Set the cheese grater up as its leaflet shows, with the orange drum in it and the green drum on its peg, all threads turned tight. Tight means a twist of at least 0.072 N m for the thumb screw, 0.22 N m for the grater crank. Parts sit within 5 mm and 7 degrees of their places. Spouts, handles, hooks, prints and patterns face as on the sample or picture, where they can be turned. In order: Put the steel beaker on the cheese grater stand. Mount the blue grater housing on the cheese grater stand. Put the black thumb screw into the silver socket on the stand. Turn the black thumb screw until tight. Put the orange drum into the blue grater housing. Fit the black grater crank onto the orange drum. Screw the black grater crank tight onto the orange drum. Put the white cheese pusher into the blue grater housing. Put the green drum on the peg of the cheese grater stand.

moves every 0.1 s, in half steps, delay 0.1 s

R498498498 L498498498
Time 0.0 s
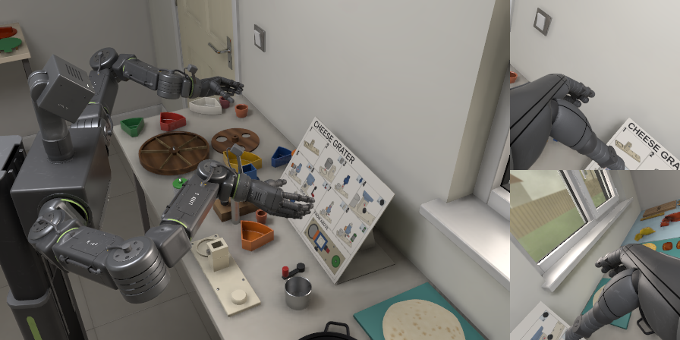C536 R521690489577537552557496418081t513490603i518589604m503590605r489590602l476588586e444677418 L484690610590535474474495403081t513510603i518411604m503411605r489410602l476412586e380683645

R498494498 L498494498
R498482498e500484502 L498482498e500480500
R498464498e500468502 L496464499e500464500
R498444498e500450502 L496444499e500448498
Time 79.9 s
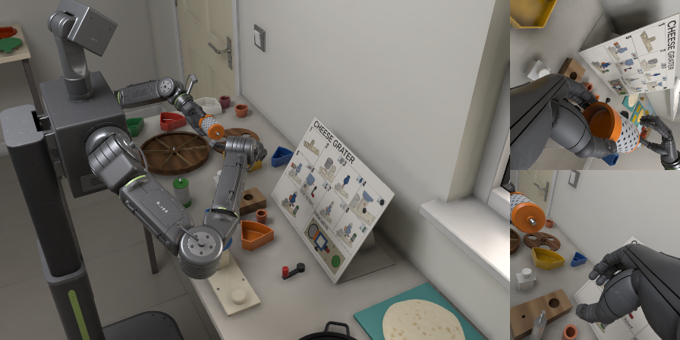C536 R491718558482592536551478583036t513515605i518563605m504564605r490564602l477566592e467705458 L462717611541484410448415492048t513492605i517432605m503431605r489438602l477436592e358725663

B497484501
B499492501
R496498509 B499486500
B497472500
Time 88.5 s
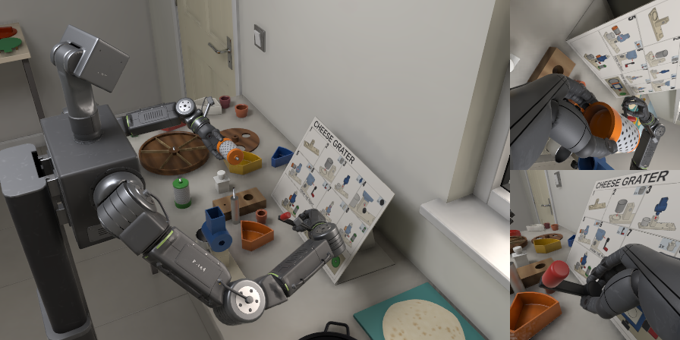C536 R526753531443568546548483586016t513526604i518555605m503555605r490550603l477551592e487727440 L475729596542483411448415492048t513492605i517433605m503432605r490437602l477436592e370724613

B460473498
B453469498
B450467497
Lt499469493 B452469497
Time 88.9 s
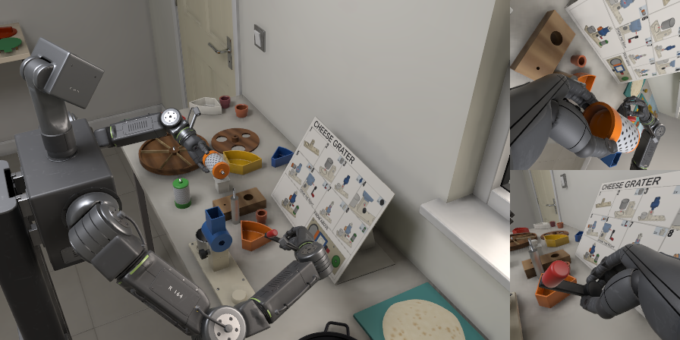C536 R515752510443568547549482585016t513526604i518555605m503555605r490550603l477551592e477727422 L464728575541483410448415492048t513492605i517433605m503432605r490437602l477436592e361724597

B458472498
B467478499
B477485499
B490493499
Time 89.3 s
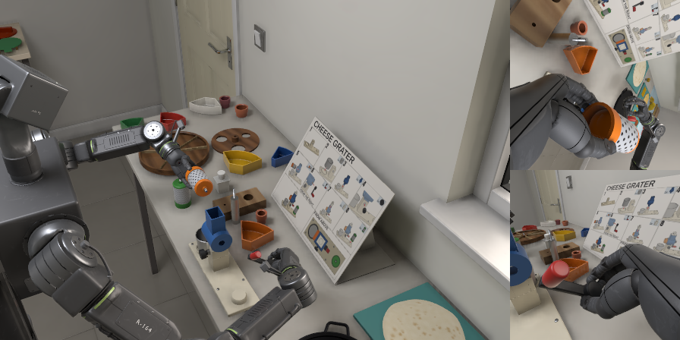C536 R505752492443568547549482585016t513526604i518555605m503555605r490550603l477551592e466727404 L454728557540484410448415492048t512492605i517433605m503431605r490437602l477436592e352724578

hold
L501502508
hold
hold
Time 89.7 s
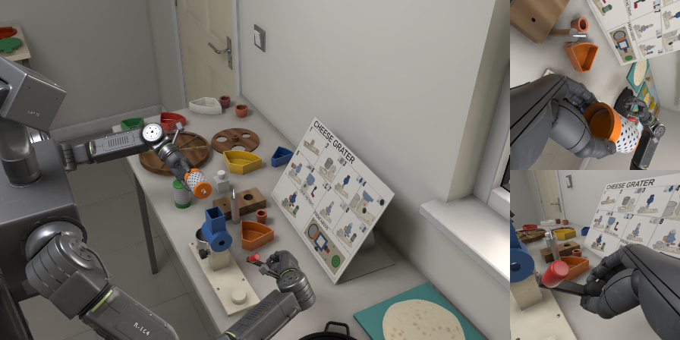C536 R505753492443568547550483585016t513526604i518555605m503555605r490550603l477551592e464727401 L455729557540483410448415493048t512492605i517433605m503431605r490437602l477436592e350724576

hold
hold
Lt502469494
hold
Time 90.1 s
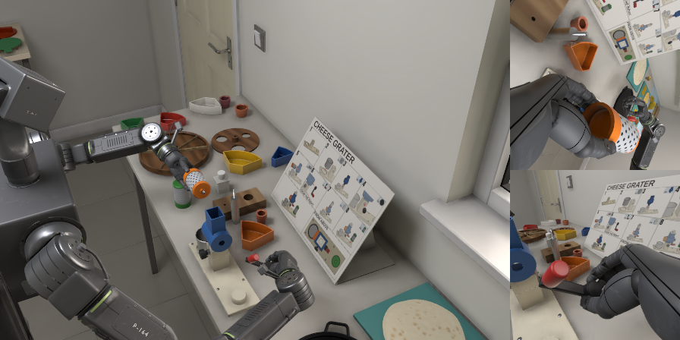C536 R505752491443568547550482585016t513526604i518555605m503555605r490550603l477551592e464727401 L454728556540483410448415492048t512492605i517433605m503431605r490437602l477436592e350724576

hold
Rt501512496m501493497
hold
hold
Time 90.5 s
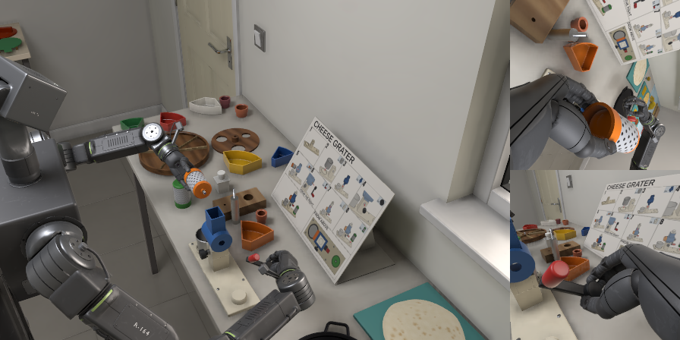C536 R505752491443568547549482585016t513526604i518555605m503555605r490550603l477551592e464727401 L454728557540483410448415493048t512492605i517433605m503431605r490437602l477436592e350724576

hold
R494500501501504506500 L498518500504500501500
R489500504502508512500t501514496i499491497m501495498 L496540501507498503500
R479500506506514519500 L494568501513498506500
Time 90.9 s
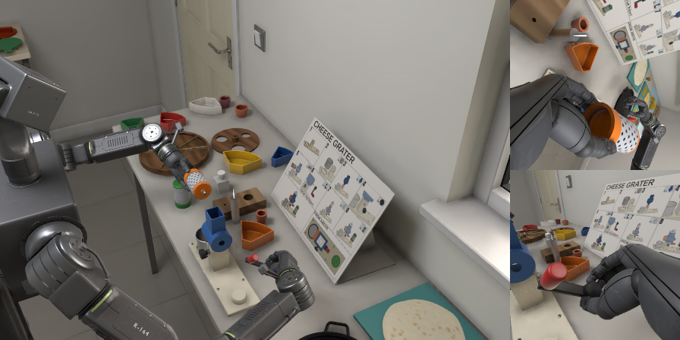C536 R505753492443567548550483585016t513525604i518554605m503554605r490550603l477551592e464727401 L454729557540484410448415492048t512492605i517433605m503431605r490437602l477436592e350724576

R471500509507518527500 L494588501516496507500
R465502510510522533500 L494600503518496509500
R464502513511524537500 L494600503518496509500
R462502513511526539500 L497580496516498507500
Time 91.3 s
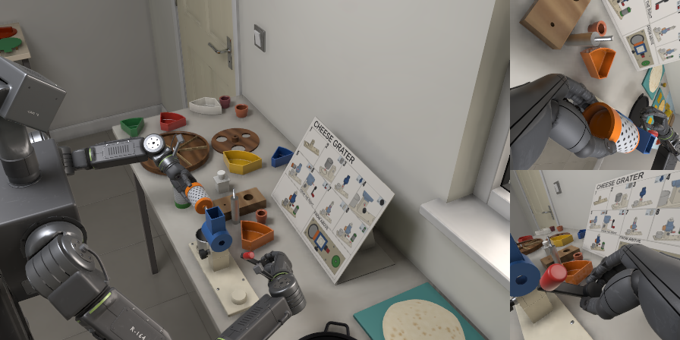C536 R500752494439557556560488579017t512525604i518554605m504554605r490550603l477551592e461730399 L454743557543493410452414484048t512492605i517433605m503431605r490437602l477436592e349726574

R460502513509528539500 L502556487511498504500
R460504513509528541500 L503530485
R460504513509528541500 L502514489504498501500
R458504514511526541500
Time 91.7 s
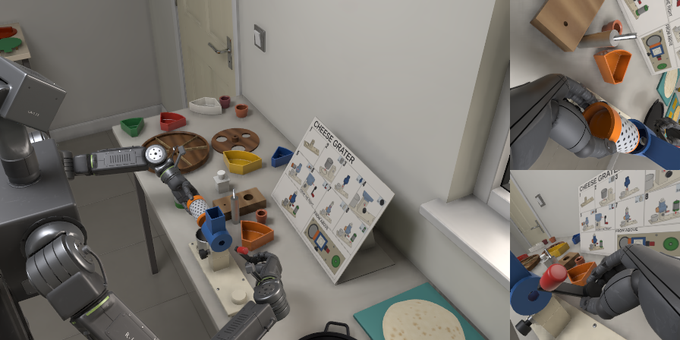C536 R494753496438540567573498568017t512525604i518554605m504555605r490550603l477551592e456733395 L454752556543499410454414479048t512492605i517433605m503431605r490437602l477436592e350729572

R458502514511526539500
R458502516511526539500 Lt503469493r500502500
R458502516511528539500
R458502516511528541500
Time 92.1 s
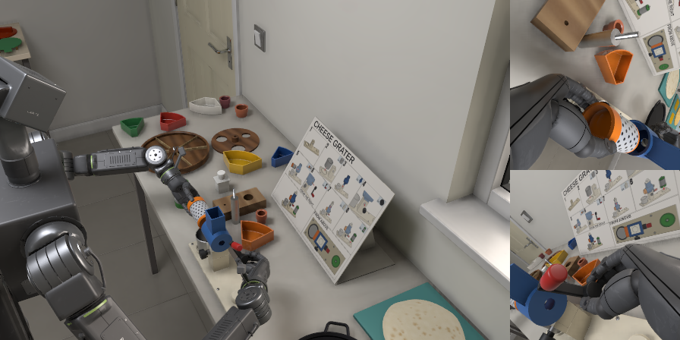C536 R488753499442523578581511557017t512525604i518554605m504555605r490550603l477551592e450736392 L454753556544500410455414478048t513492605i517433605m503431605r489437602l477436592e350729572

R458502514509528539500
R458502514509524537500
R460502515508522533500e493496485
R465502521509518527500e503496493
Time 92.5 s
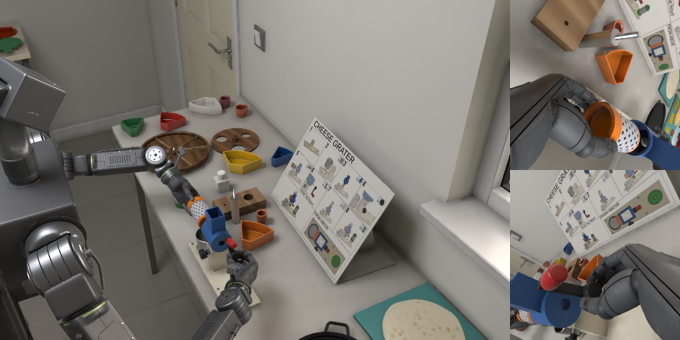C536 R482753502451508587585527546017t512525604i518554605m504555605r490550603l477551592e446738389 L454753556544500410455414478048t514492605i517432605m503431605r489437602l477436592e350729572

R470500524506512519500e509496503
R479498520e507498507 Lt500469494r500502500
Rt503514496e505500505
hold
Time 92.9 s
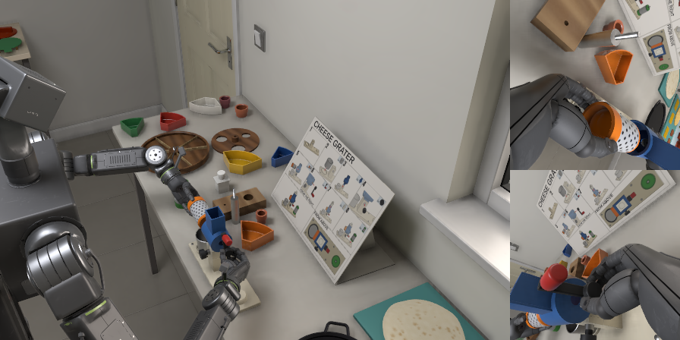C536 R478753506456500590584534541017t512525604i518554605m504554605r490550603l477551592e447737389 L454753556544500410455414478048t513492605i517432605m503431605r489437602l477436592e350729572

L498498498
R498498498
hold
L499498496
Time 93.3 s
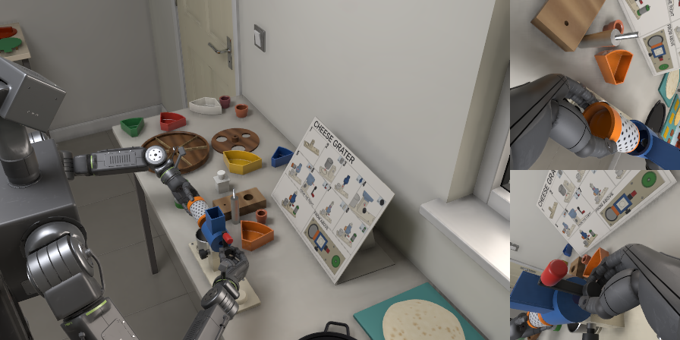C536 R478753506456500590584534541017t514525604i518554605m504554605r490550603l477551592e447737389 L454753556544500410455414478048t513492605i517433605m503431605r489437603l477436592e350729572

Rt500514496m500496499 L508498488498502500500
L516498479496502499500
L519500472
L519500470498502498500
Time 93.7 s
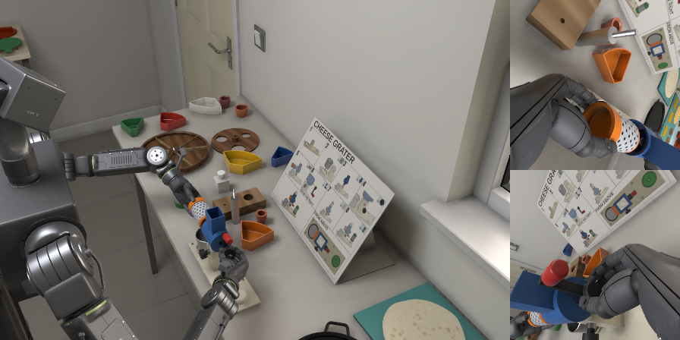C536 R478753506456500590584534541017t514525604i518554605m504555605r490550603l477551592e447737389 L456753554543499410454414479048t513492605i517433605m503431605r489437603l477436592e351729572

L517498470
L515498469
L515498461
L519498450500498500500
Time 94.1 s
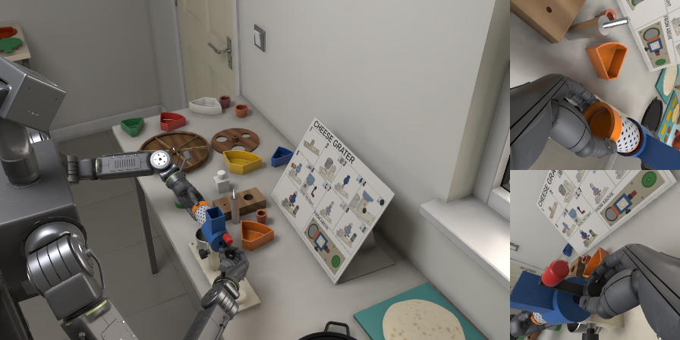C536 R478753506456500590584534541017t513525604i518554605m503555605r490550603l477551592e447737389 L459753550542498409454414480048t513492605i517433605m503431605r489437603l477436592e354731571

L522498441
L523498437498496500500t500469493r501503500
L520498443
L516498454
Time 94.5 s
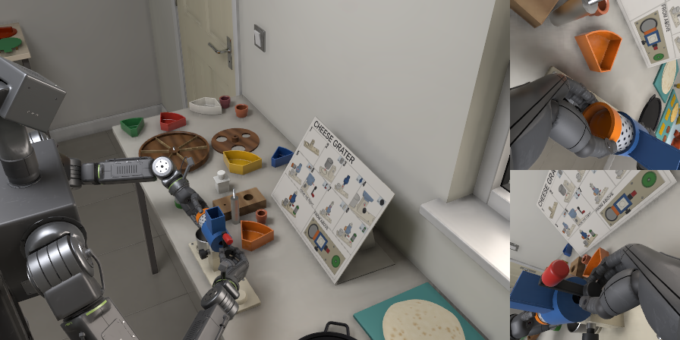C536 R478753506456500590584534541017t513525604i518554605m503555605r490550603l477551592e447737389 L462753541544498410454413480048t513492605i517433605m503431605r489438603l477436592e356733569

L514498465
L511498472r501502500
hold
Rt499514496m501495498
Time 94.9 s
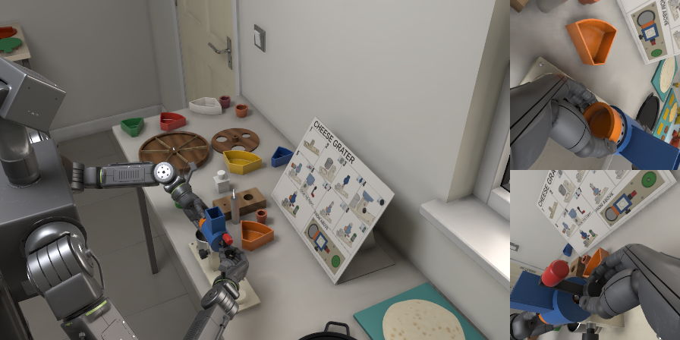C536 R478753506456500590584534541017t513525604i518554605m503555605r490550603l477551592e447737389 L465753536544498410454413480048t512492605i517433605m503431605r489437603l477436592e358735567

hold
hold
hold
R495498505502502500500
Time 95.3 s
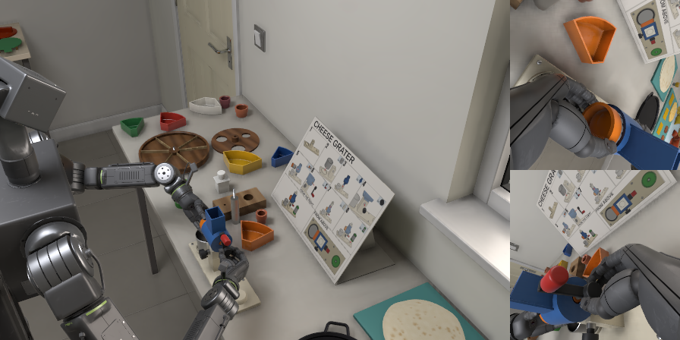C536 R478753506456500590584534541017t511525604i518554605m504555605r490550603l477551592e447737389 L465753535544498410454413480048t512492605i517433605m503431605r490437603l477436592e358735567

R494496509502504502500t503515496m500495498
R490496512
R490496514502504502500 L498498498
R492498512
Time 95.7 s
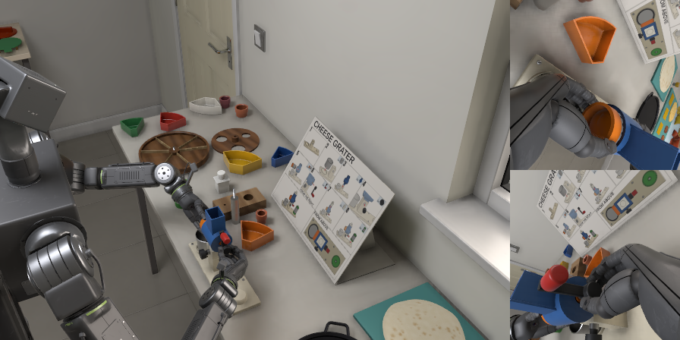C536 R477752507457499590585535540017t512525605i518554605m504555605r490550603l477551592e446738390 L465753535544498410454413480048t512492605i517433605m503431605r490437603l477436592e358735567

R492498512
R492500512
R492498512497500507500
R493498507484500533500
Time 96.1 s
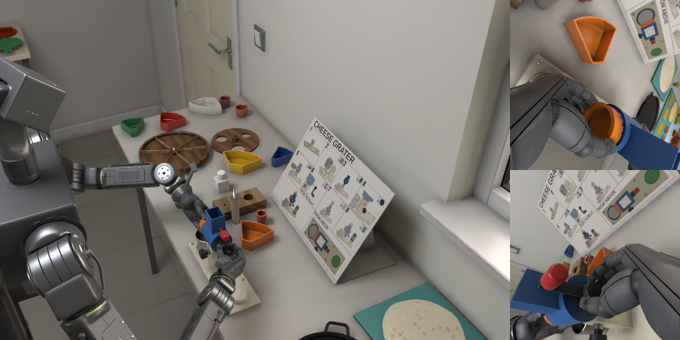C536 R476752510458498591585535540017t513525605i518554605m504555605r490550603l477551592e445740392 L465753535544498410454413480048t512492605i517433605m503431605r490437603l477436592e358735567

R495498505467500567500t502515495e493516528
R498498502454502594500t503518494i499489496m500494498
R500500502446502607500t504520493i499488496m500493498
R502500502443502612500
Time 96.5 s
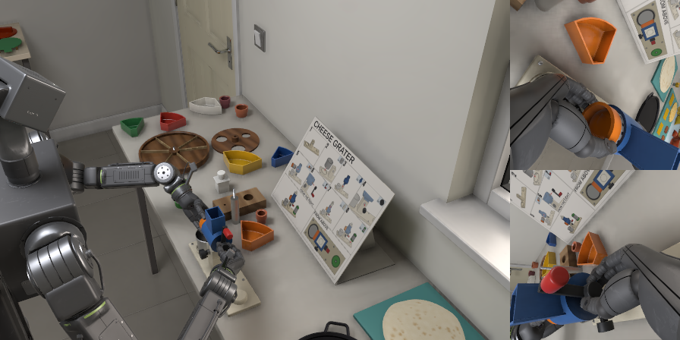C536 R476752510458499591567567532016t512525604i518554605m504555605r490550603l477551592e444742395 L465753535544498410454413480048t512492605i517433605m503431605r490437603l477436592e358735567

R500500500446502607500
R498498498460500580500
R497496496
R499496492
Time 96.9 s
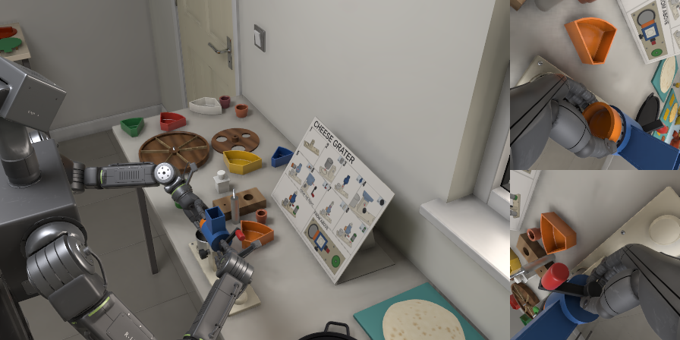C536 R477753510459501591523597510016t512526604i518554605m503555605r490550603l477551592e451740402 L465753535544498410455413480048t512492605i517433605m503431605r490437603l477436592e358735567

R502496489
Rt503517495i499490497
R503498493498500500500t503513496i499491497m501494498
Rt503515495
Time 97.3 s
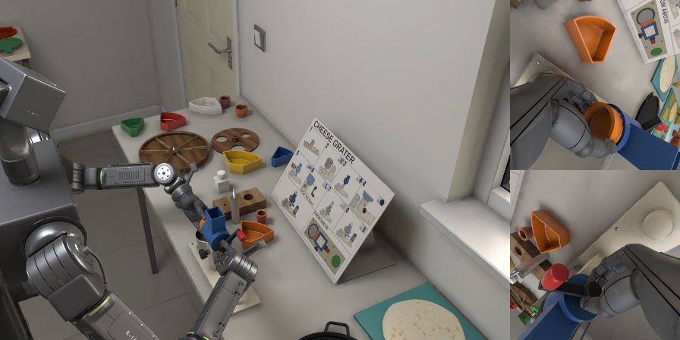C536 R477752509459501591518598507016t512526605i518554605m503555605r490550603l477551592e452739403 L465753535544498410454413480048t512492605i517433605m503431605r490437603l477436592e358735567

Rt503517494i499489496m501494497
Rt503520493i499488496m500493497
hold
Rt502516495i499491497m500495498
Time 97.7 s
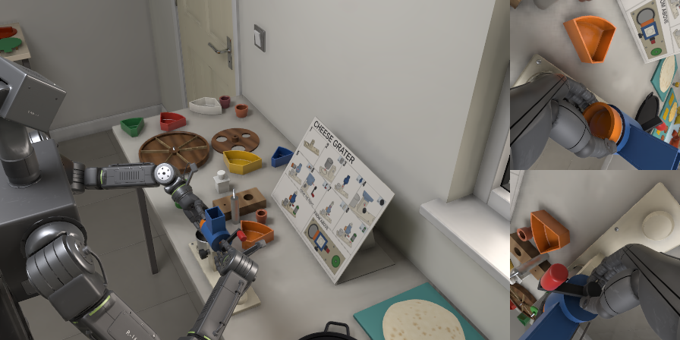C536 R477752510459502591518598506016t513525605i517554605m503555605r490550603l477551592e453739403 L465753535544498410454413480048t512492605i517433605m503431605r490437603l477436592e359735567

Rt501505498i500497499m501498499
Rt500499500i500501500m501501500l500501500
Rt500498500i500501500m501501500r500502500l500502500
Rt500498500i500502500m500502500r500503500l500503500
Rt500498500i500502500m500502500r500504500l500503500
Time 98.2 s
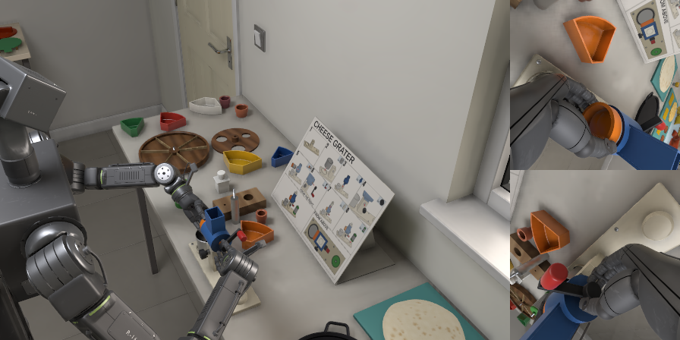C536 R477752509459502591518598506020t513523605i517556605m504556605r490550603l477552592e453739403 L465753535544498410454413480048t512492605i517433605m503431605r490437603l477436592e358735567

R499500494t500494500i500505500m500506500r500507500l500507500
R505500483t500491500i500508500m500508500r500512500l499513500
R512496467i500506500r500510500l500511500
R518478452502500498500m500503500r500508500
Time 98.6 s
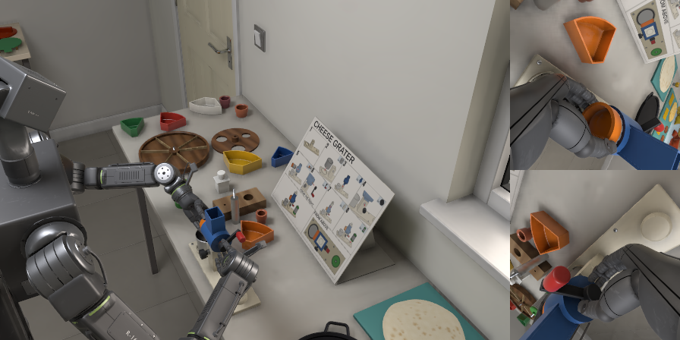C536 R477752509459502591518598506030t512518605i517561605m504562605r490558603l477560592e453739402 L465753535544498410454413480048t512492605i517433605m503431605r490437603l477436592e358735567

R521456445505498493500
R516426452506498489500 Lt502469493i500517497r500503499
R510404464509496484500
R504396475509496484500
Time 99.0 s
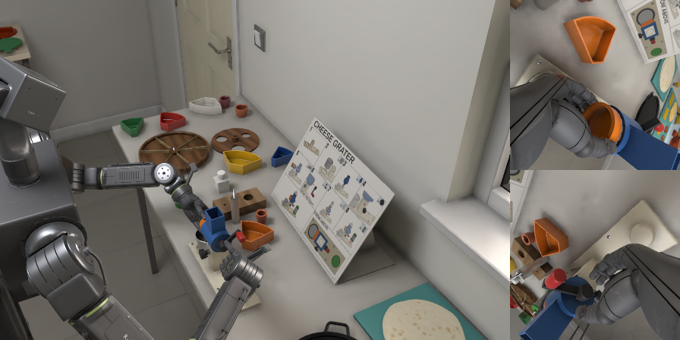C536 R481747501459502591521598508038t512514605i517564605m504565605r490565603l477566592e453736396 L465753535544498410454413480048t512492605i517433605m503431605r490437603l477436592e358735567

R501402482509496484500
R499420486508496486500t500501500
R498438488506498489500
R497460492
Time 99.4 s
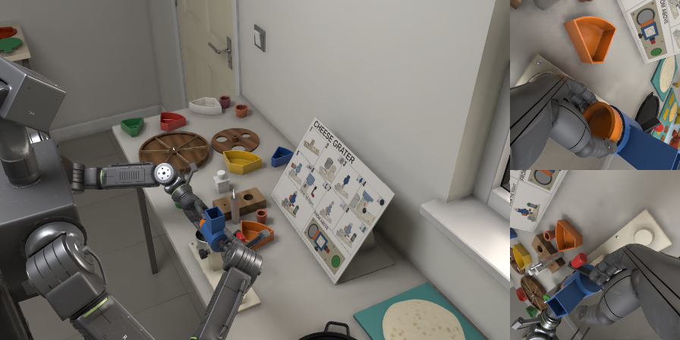C536 R481732498457501590529595512038t512514605i517564605m504565605r490565603l477566592e456731392 L465753535544498410454413480048t513492605i518433605m503431605r489437603l477436592e358735567

hold
hold
hold
hold
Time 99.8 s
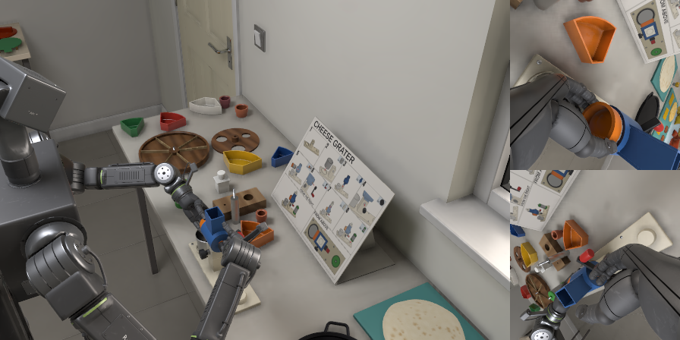C536 R481727497457501590531594514037t512514605i517564605m504565605r490565603l477566592e457730391 L465753535544498410454413480048t513492605i518433605m503431605r489437603l477436592e358735567

hold
Rt504501500i500504500m500501500
Rt525514498i501517499m499511502r500504500l500501500
Rt542533488i503534493m499533500r499517500l498507499
Rt541550473i504548480m500551490r497533496l494517495
Rt518557463i504539478m501550480r496546484l491530485
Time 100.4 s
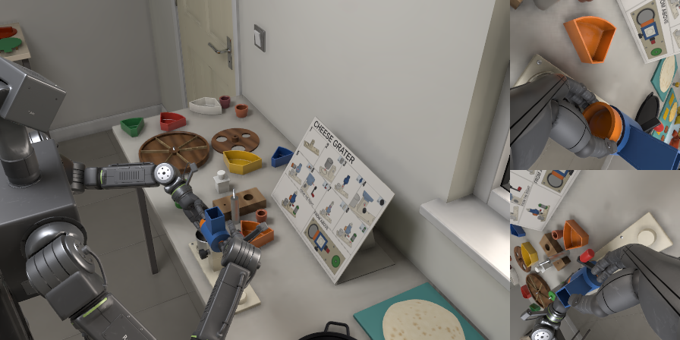C536 R481727497457501590531594514041t535525604i518580604m503577608r490570603l477568592e457730391 L465753535544498410454413480048t513492605i518433605m503431605r489437603l477436592e358735567

Rt493548466i502521485m501533481l492528483
Rt489526480i501508492l496517488 Lr501504499
Rt491509494i501501499m500503497l499505495
Rt499496506i501495505m500479514r500493505l500499500
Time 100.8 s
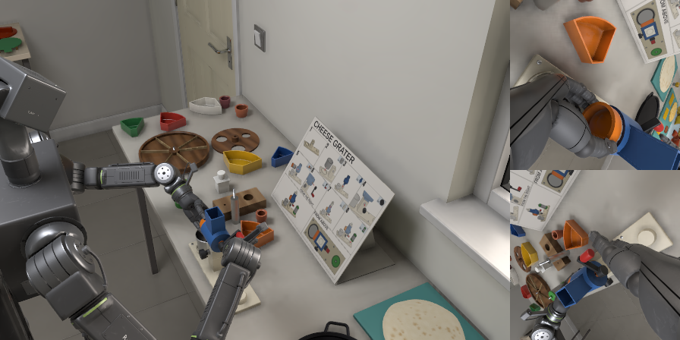C536 R481727497457501590531594514025t552584563i522618584m504627588r486615588l468599576e457730391 L465753535544498410454413480048t513492605i518433605m503431605r489437603l477436592e358735567

Rt494490512i502486512m500432514r502460515l501484510
Rt486485515i502481514m501410482r505423496l508448507
Rt478484511i501480513m501430452r506426462l513434481
Rt483491505r505454451l511450463
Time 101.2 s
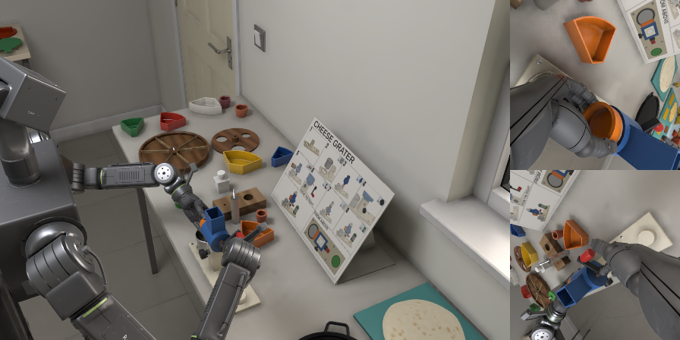C536 R481727497457501590531594514000t545577574i524607594m504564603r487577602l470581586e457730391 L465753535544498410454413480048t513492605i518433605m503431605r490438602l477436592e358735567

Rt491497499i500492504l508481463
Rt497498501m500500493
Rt500497501r500500495
R497498505t500497502r500501496l500500497
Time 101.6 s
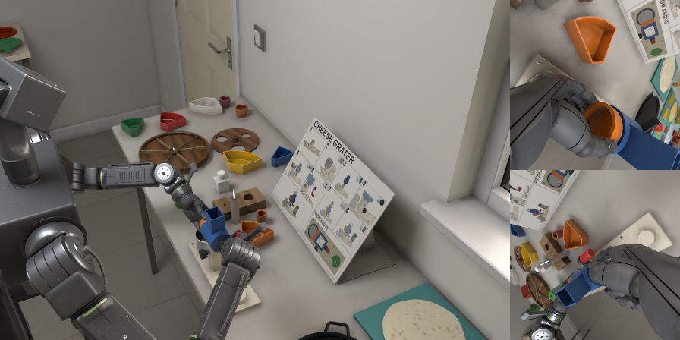C536 R481727497457501590531594514000t528568578i524593602m505534555r492531553l482531548e457730391 L465753535544498410454413480048t513492605i518433605m503431605r490438602l477436592e358735567

R491498518t500498501
R485498529t500499500l500500499
R480500538
R479500540
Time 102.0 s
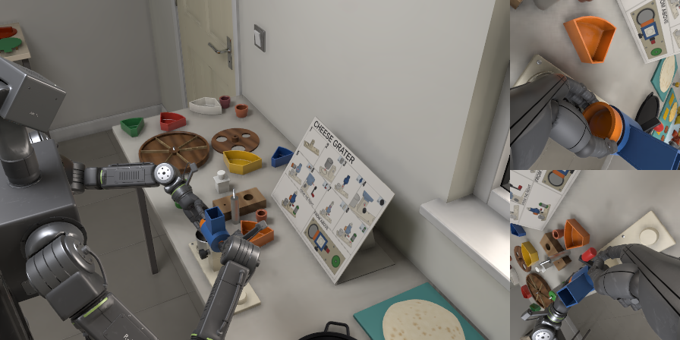C536 R480727499457501590531594514000t528566580i524592602m505533554r492532550l482531546e458731393 L465753535544498410454413480048t513492605i518433605m503431605r490438602l477436592e358735567

R480500536
R499512537t499500500
R533536537
R551566535
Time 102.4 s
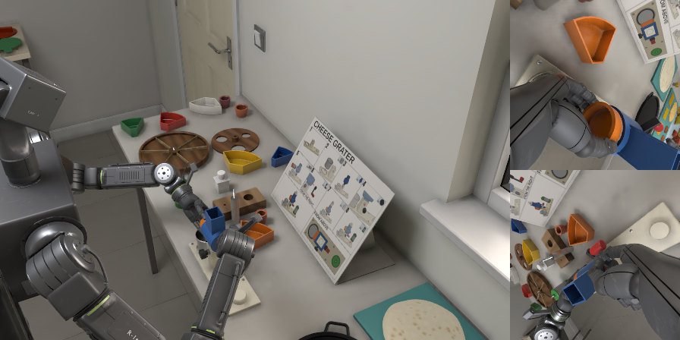C536 R478728505457501590531594514000t528565579i524592602m505533554r492532549l482531546e459732398 L465753535544498410454413480048t513492605i518433605m503431605r490438602l477436592e358735567

R547598526
R522616510 Lt499469493
R486622492
R451612474
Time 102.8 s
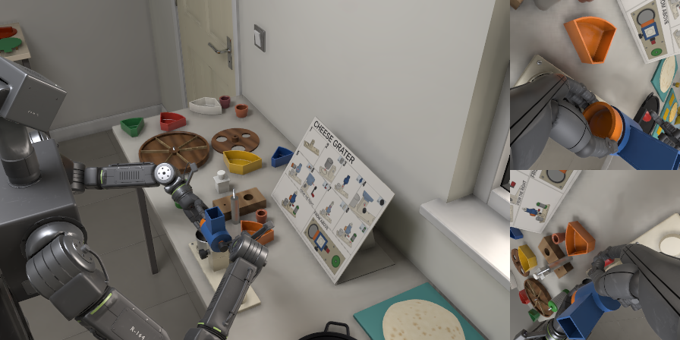C536 R485740510456500590531594515000t527566580i524592602m505533554r492532549l482531546e458735404 L465753535544498410455413480048t514492605i518433605m503432605r490438602l477436592e358735567

R420590460e441524446
R399556449
R388518443
R389476447i499501500
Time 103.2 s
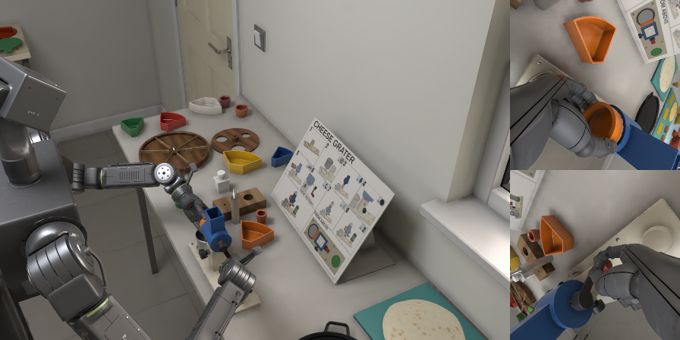C536 R476756506457501590532594514000t527566580i525592602m505533554r492532549l482531546e449740397 L465753535544498410454413480048t513492605i518433605m503432605r490438602l477436592e358735567

R400438453
R425406465i499500500
R456384480
R491376497
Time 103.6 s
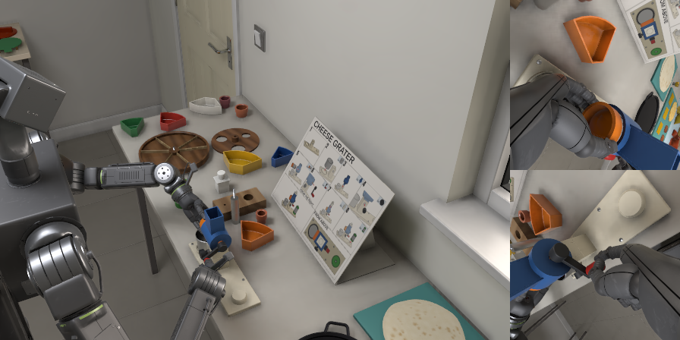C536 R460749498457501590532594514000t527566580i524594602m505533554r492532549l482531546e443738386 L465753535544497410454413480048t513492605i518433605m503432605r490438602l477436592e359735567

R527380515i500498501
R560400530
R587426543
R603462551i500498501
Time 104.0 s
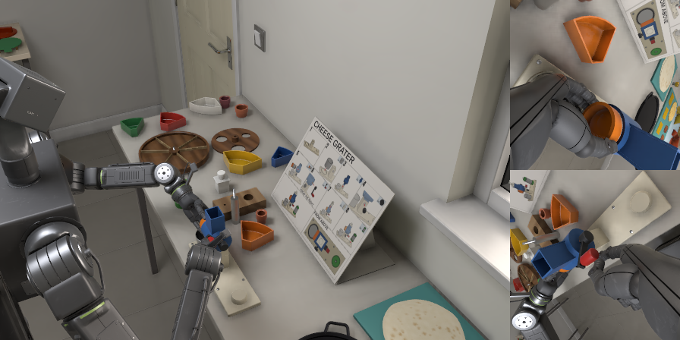C536 R462731499457501590531594514000t527566580i524593602m505533554r492532549l482531546e450735389 L465753535544497410454413480048t513492605i518433605m503432605r490438602l477436592e359735567

R609500553
R600540549
R582576540i501500500
R553604525i501501499
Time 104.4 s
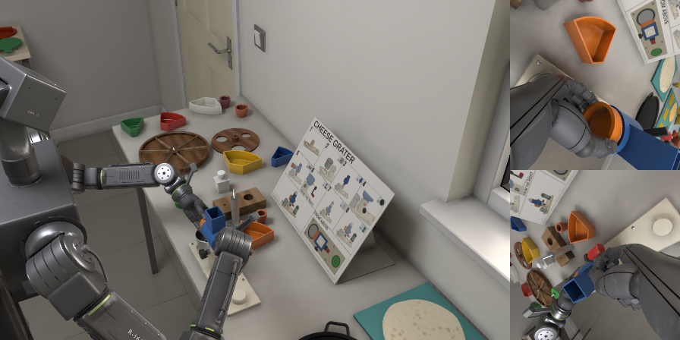C536 R478729507456501590531594514000t527566580i523591603m505533554r492532549l482531546e459733400 L465753535544498410455413480048t513492605i518433605m503432605r490438602l477436592e358735567

R520622509 Lt498469493i499517497
R482624491
R446616473i500502499
R417590458
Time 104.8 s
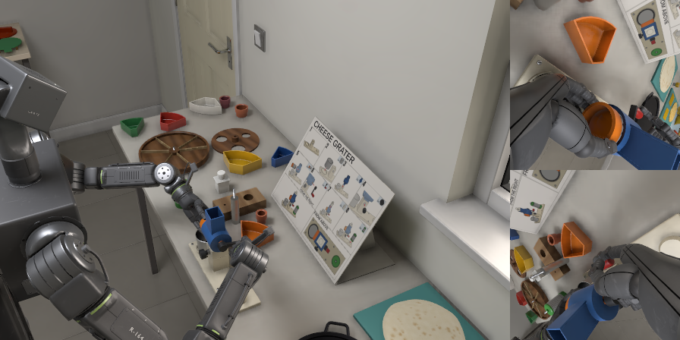C536 R484745510456500590531594515000t527566580i525591602m505533554r492532549l482531546e456737404 L465753535544498410455413480048t512492605i518433605m503432605r490438602l477436592e358735567

R397554448
R388514443i499501500
R389472447
R404434454
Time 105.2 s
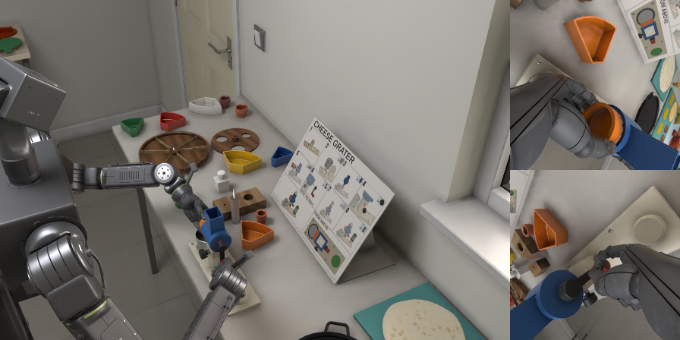C536 R471756504457501590532594514000t527566580i525593601m505533554r492532549l482531546e445741394 L465753535544498410454413480048t512492605i518433605m503432605r490438602l477436592e358735567

R427404466
R460386481i499498501
R494376499 Lt501469494
R530382517
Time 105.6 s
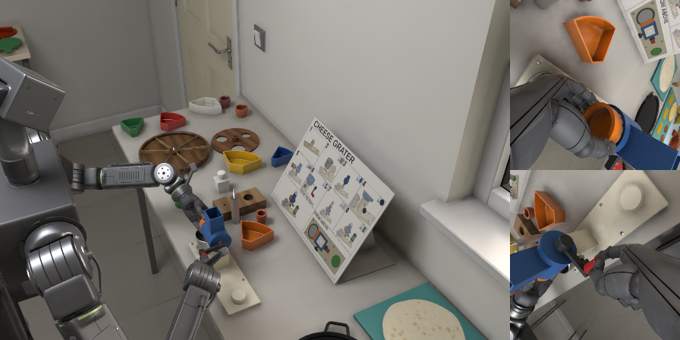C536 R458744498457501590532594514000t527566580i524594601m505533554r492532549l482531546e442738386 L465753535544497410454413480048t512492605i517433605m503432605r490438602l477436592e359735567

R563400533
R587430545
R605466552i501498500
R607506552
